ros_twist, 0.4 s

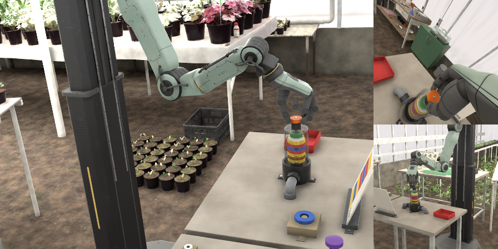R 658 -42 220, 0 0 -100, 93 36 0, 28, tips 21 30 149, 31 78 150, 8 77 149, -13 50 68. Base. Camera 973 -1482 815, -41 83 -37, 91 40 -9

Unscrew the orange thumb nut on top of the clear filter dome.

twist: {linear: {x: 0.000, y: 0.000, z: 0.000}, angular: {x: 0.00, y: 0.00, z: 0.02}}
gripper: {position: 0.005}
thumb: {thumb_x: -0.004, thumb_y: -0.045, thumb_z: 0.016}
index: {index_x: 0.005, index_y: 0.025, index_z: 0.009}
middle: {middle_x: 0.000, middle_y: 0.021, middle_z: 0.009}
ring: {ring_x: 0.000, ring_y: 0.000, ring_z: 0.000}
cmd_vel: {linear: {x: 0.000, y: 0.000}, angular: {z: 0.000}}
